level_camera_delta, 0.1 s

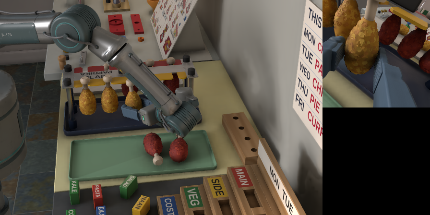R -81 820 1386, -50 28 82, 84 -8 54, 50. Camera 912, -1 52 86, 100 2 0

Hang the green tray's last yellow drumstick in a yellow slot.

R496502504499503509495
